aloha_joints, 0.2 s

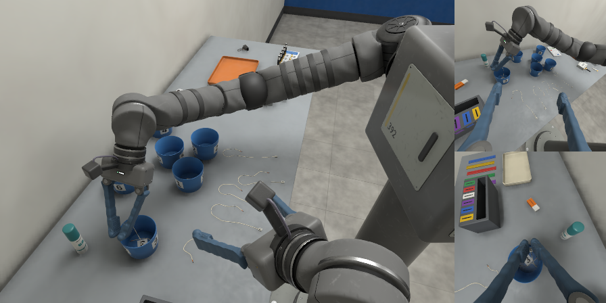R joints 66 7 -53 65 -139 90 -53, 679 79 93, 19 53 -82, 94 -33 1, 4. L joints 32 60 -16 140 -117 78 -15, 432 142 242, 42 -70 -57, -83 -55 6, 124. Camera 448 427 678, 0 -71 -70, -100 1 0
[0.564, 1.050, -0.279, 2.449, -2.046, 1.369, -0.253, 1.00, 1.145, 0.126, -0.929, 1.140, -2.428, 1.569, -0.922, 0.04]

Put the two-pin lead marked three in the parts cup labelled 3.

[0.566, 1.050, -0.281, 2.449, -2.047, 1.370, -0.252, 1.00, 1.094, 0.181, -0.940, 1.266, -2.438, 1.580, -0.869, 0.00]
